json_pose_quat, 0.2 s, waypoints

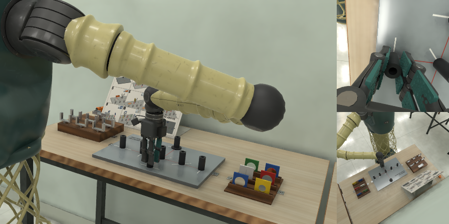R 514 -240 41, 0 1 -100, 100 -8 0, 21. Base. Camera -590 -910 590, 84 47 -28, 51 -86 9
{"arm": {"position": [0.514, -0.240, 0.041], "rotation": [0.003, -0.735, -0.678, -0.001], "gripper": 0.021}, "base": [0.000, 0.000, 0.000]}

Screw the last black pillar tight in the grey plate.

{"arm": {"position": [0.513, -0.241, 0.041], "rotation": [-0.001, -0.741, -0.671, 0.001], "gripper": 0.035}}
